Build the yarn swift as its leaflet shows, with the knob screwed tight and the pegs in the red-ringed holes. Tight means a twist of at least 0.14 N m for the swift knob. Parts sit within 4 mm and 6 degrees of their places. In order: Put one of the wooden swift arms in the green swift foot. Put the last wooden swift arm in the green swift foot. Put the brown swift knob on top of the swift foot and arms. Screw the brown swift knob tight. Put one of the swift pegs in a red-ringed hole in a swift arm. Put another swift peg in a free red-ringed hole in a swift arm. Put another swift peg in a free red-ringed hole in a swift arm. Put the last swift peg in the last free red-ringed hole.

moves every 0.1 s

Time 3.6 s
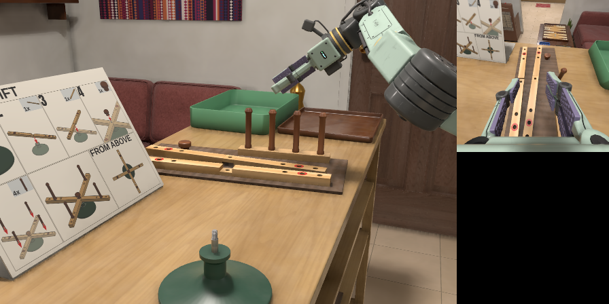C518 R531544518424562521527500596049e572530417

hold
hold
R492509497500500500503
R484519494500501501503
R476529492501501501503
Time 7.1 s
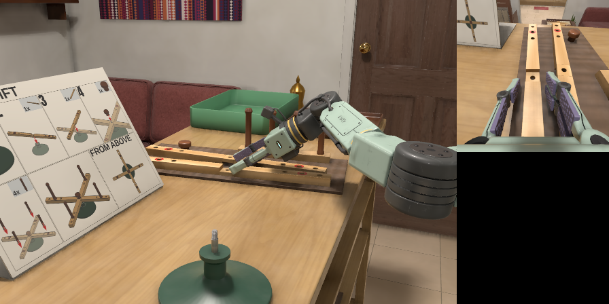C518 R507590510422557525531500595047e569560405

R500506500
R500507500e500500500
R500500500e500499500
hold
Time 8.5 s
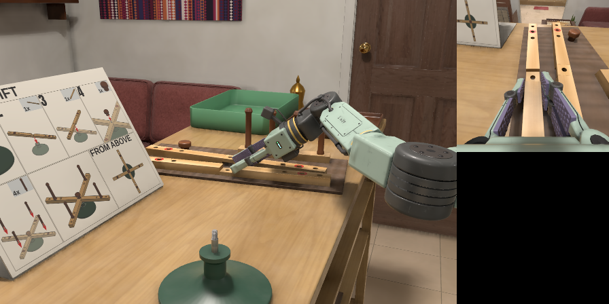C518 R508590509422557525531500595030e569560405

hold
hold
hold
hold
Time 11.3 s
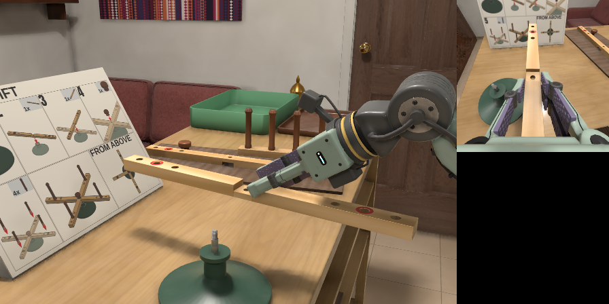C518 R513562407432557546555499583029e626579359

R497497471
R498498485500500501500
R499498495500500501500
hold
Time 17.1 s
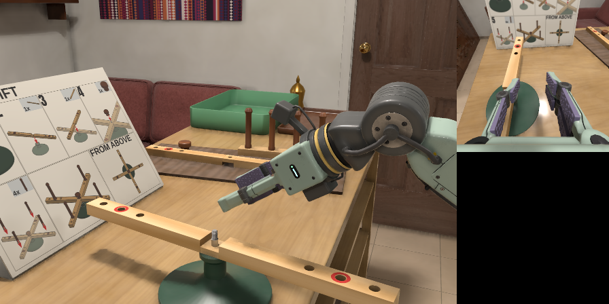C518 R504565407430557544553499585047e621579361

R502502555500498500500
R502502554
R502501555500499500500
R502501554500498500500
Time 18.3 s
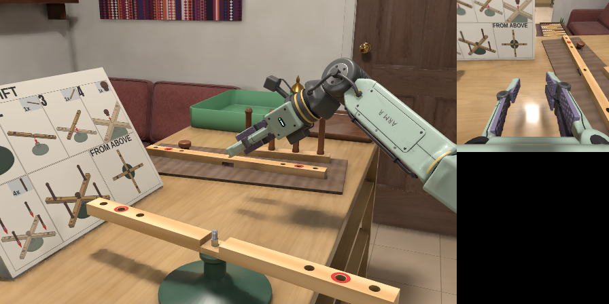C518 R507567475427557537545500589048e592566376

R503501554500498500500
R503501554
R502501553500498500500
R502502554
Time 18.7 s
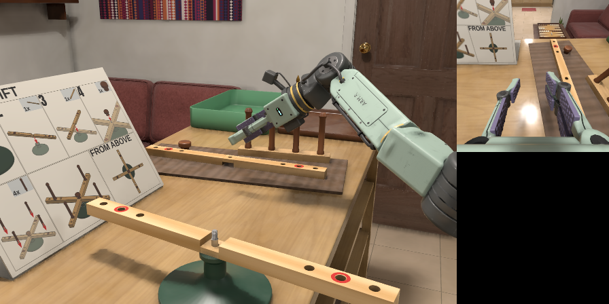C518 R508568497426558535543500590048e579560390

R502502554500498500500
R502502554500498500500
R502505553500498500500
R502514544
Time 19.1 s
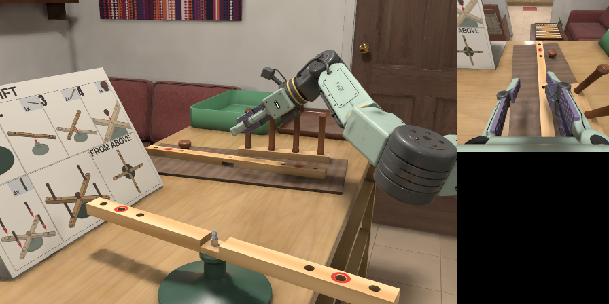C518 R509570519425558533540500591048e568556410

R502522531500499501500
R501527517
R500524508
R500515502
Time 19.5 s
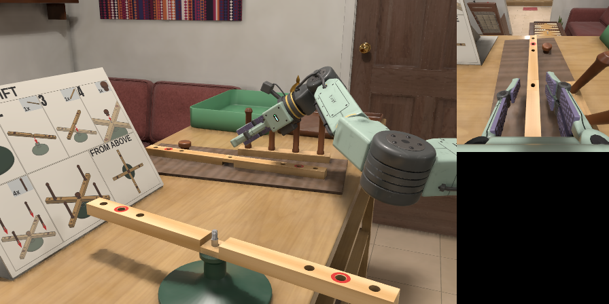C518 R509579526425557533540500592048e564560417

hold
hold
hold
R500508500
R500516500
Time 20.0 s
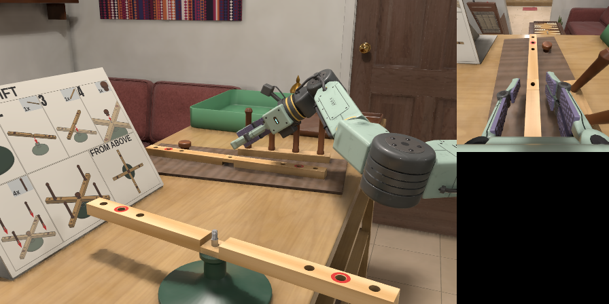C518 R509581526425557533540500592048e564561417

R500519500e500507499
R500516500e501505498
R501514500
R501514499500500499500
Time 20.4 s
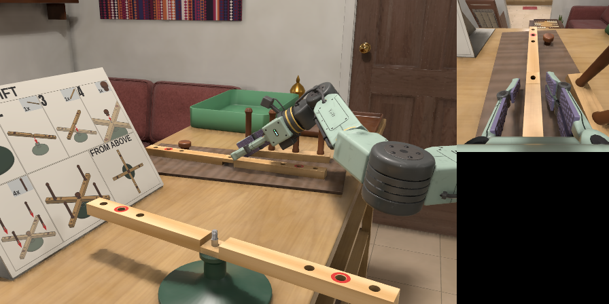C518 R509588526425557533540500592048e564564416

R500507500
hold
hold
R500500500500500500460
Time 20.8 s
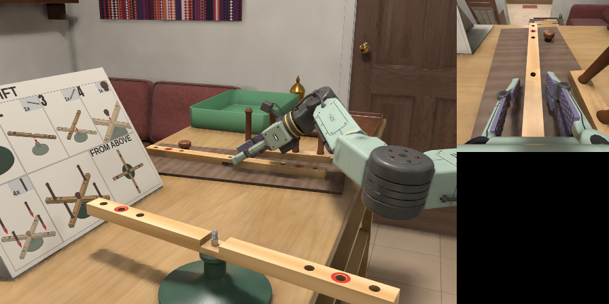C518 R509590526425558533540500592048e564565416

R500500500500500500460
R500500500500500500460
R500500500500500500460
hold
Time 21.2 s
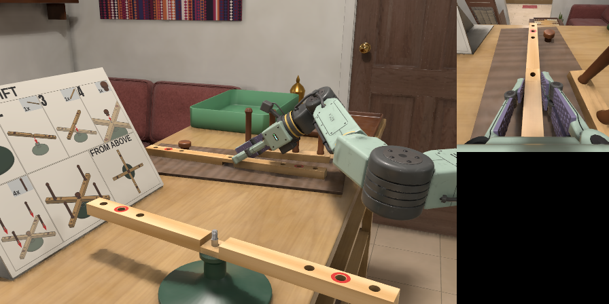C518 R509590526425558533540500592030e564565416

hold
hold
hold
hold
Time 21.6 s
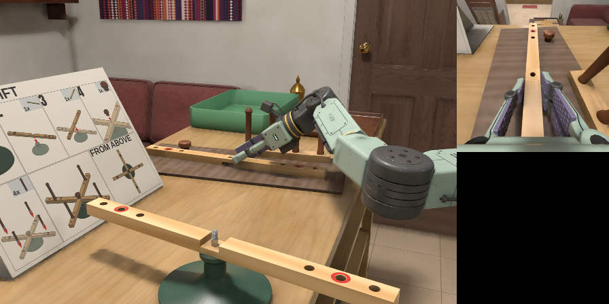C518 R509590526425558533540500592029e564565416

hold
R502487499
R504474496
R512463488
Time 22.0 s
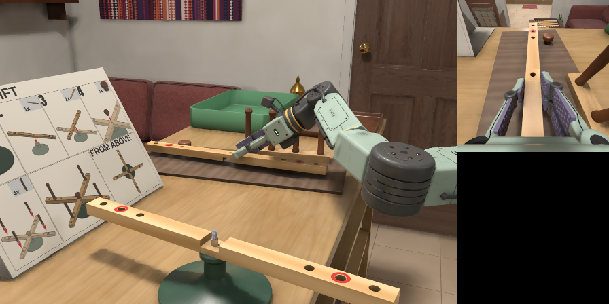C518 R510585525425558533540500592030e565563416

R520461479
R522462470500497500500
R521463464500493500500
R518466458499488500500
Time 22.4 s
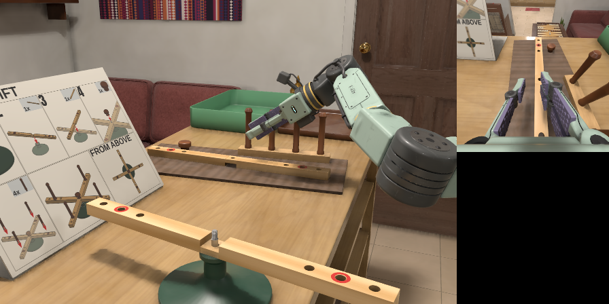C518 R518570514424557530536499593025e569555407

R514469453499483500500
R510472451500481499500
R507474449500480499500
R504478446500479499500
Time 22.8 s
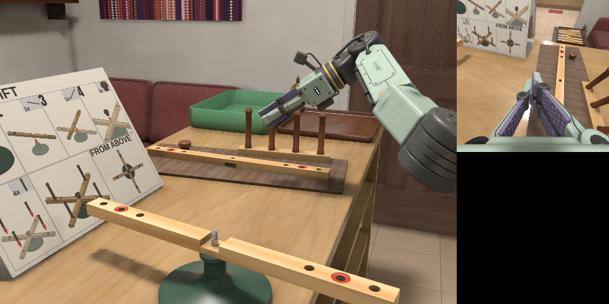C518 R523557494419557511513499599000e574547400

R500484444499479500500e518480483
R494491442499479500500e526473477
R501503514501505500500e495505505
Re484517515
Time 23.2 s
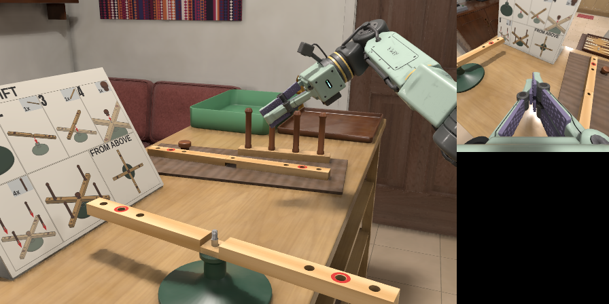C518 R522553479418557497495499600000e580542395

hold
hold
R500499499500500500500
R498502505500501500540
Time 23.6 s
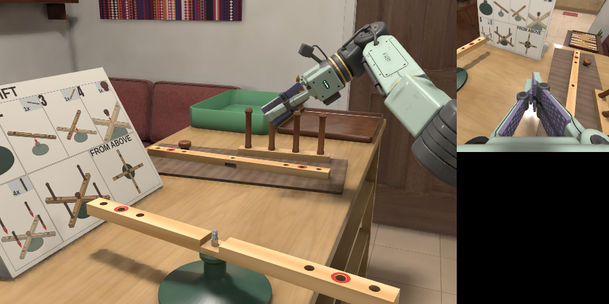C518 R523554486418557503502499600000e577544398

R495506515500504500540
R491510525500508500540
R487514536500511500540
R485516543500513500538
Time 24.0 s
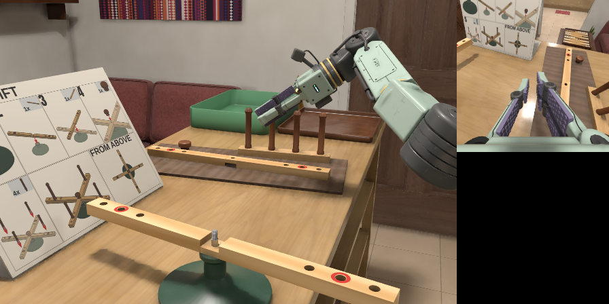C518 R520558495419558510512499599018e573547402

R484518546500514500500
R484518546500514501500
R485520544500514501500e488511518
R487523541500513501500
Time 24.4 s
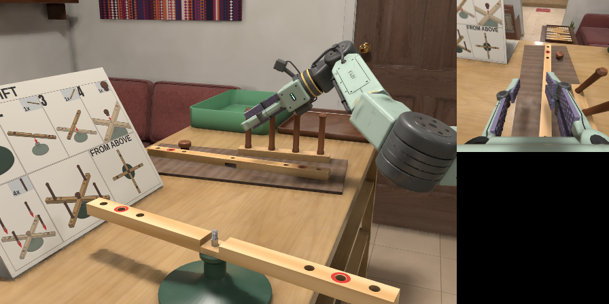C518 R514565514422558525530500595048e568551411

R490527531500510500500
R493530520501507500500
R496528510
R499523504
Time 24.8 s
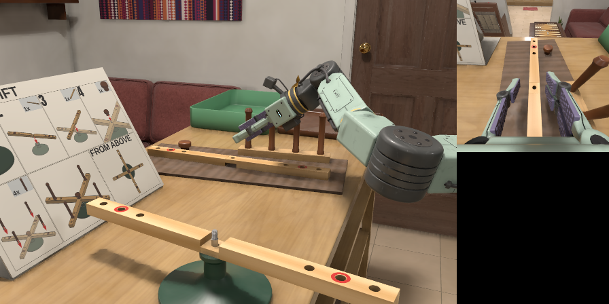C518 R510577523425558533540499592048e565558415

R501512501
hold
hold
hold
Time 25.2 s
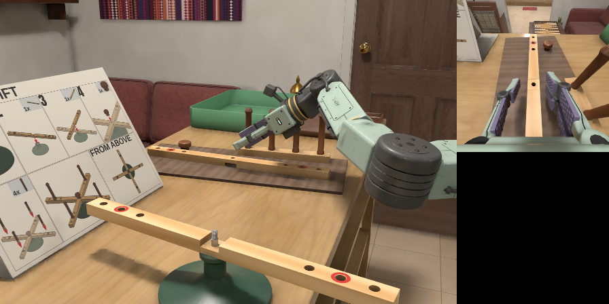C518 R511580524425557533540499592048e565560415

R500507501499500500500
R501515501
R501519501
R501517500
